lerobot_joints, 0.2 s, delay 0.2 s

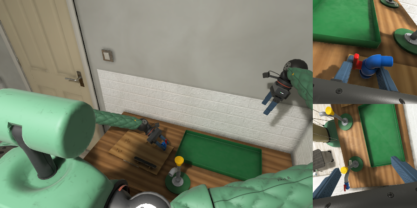R joints 113 65 -109 80 -61 98 -70, 784 -584 1247, -17 32 -93, 98 -6 -20, 110. L joints 70 28 -103 80 -36 38 -90, 780 -78 812, -16 -83 -53, -98 19 0, 47. Torso joints 774. Camera -123 -344 1854, 76 27 -59, 32 -95 -2
{"right_j1.pos": 113.4, "right_j2.pos": 65.4, "right_j3.pos": -109.5, "right_j4.pos": 79.6, "right_j5.pos": -60.7, "right_j6.pos": 98.2, "right_j7.pos": -69.7, "right_grip.pos": 100, "left_j1.pos": 70.1, "left_j2.pos": 27.5, "left_j3.pos": -103.3, "left_j4.pos": 80.1, "left_j5.pos": -36.2, "left_j6.pos": 38.0, "left_j7.pos": -90.4, "left_grip.pos": 43, "t1.pos": 774.0}

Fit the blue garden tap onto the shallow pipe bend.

{"right_j1.pos": 113.3, "right_j2.pos": 65.4, "right_j3.pos": -109.5, "right_j4.pos": 79.5, "right_j5.pos": -60.7, "right_j6.pos": 98.2, "right_j7.pos": -69.7, "right_grip.pos": 100, "left_j1.pos": 70.0, "left_j2.pos": 27.5, "left_j3.pos": -103.1, "left_j4.pos": 80.0, "left_j5.pos": -36.2, "left_j6.pos": 38.0, "left_j7.pos": -90.4, "left_grip.pos": 32, "t1.pos": 773.9}
